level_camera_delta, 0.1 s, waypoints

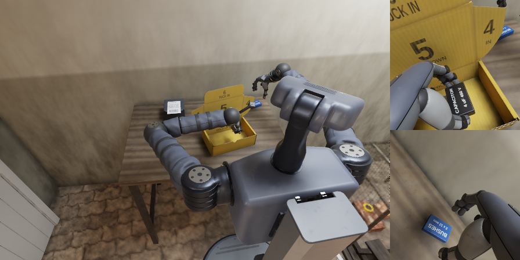R 347 753 1094, -3 100 3, -44 -4 90, 70, tips 15 4 124, 24 89 125, 6 89 125, -10 40 66, -22 39 59. L 173 767 825, 37 92 12, 34 -1 -94, 53, tips 15 -9 124, 24 -77 125, 7 -78 125, -10 -43 56, -22 -42 51. Base. Camera 873, -3 69 73, 100 4 0

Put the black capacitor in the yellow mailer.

R493535534502494500501t500500500i500500500m500500500r500500500l501501500 L539558522501502500485t501488499i499507499m500506499r500500500l501500500 B500500500
